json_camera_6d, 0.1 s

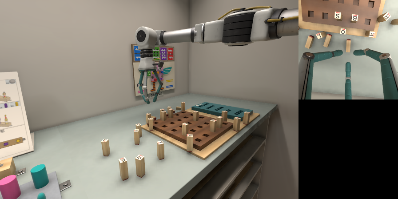R 1 6 695, 6 97 22, -96 11 -26, 33, tips 0 -24 199, 19 11 199, -19 11 199. Base. Camera 258, -5 -97 -23
{"arm": {"position": [0.001, 0.006, 0.695], "rotation": [0.277, 0.199, -0.940, -0.959, 0.115, -0.258], "gripper": 0.033, "thumb": [0.000, -0.024, 0.199], "index": [0.019, 0.011, 0.199], "middle": [-0.019, 0.011, 0.199]}, "base": [0.000, 0.000, 0.000]}

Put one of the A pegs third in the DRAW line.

{"arm": {"position": [-0.008, 0.009, 0.704], "rotation": [0.243, 0.201, -0.949, -0.968, 0.107, -0.225], "gripper": 0.013, "thumb": [0.000, -0.011, 0.196], "index": [0.003, 0.002, 0.194], "middle": [-0.003, 0.002, 0.194]}, "base": [0.000, 0.000, 0.000]}
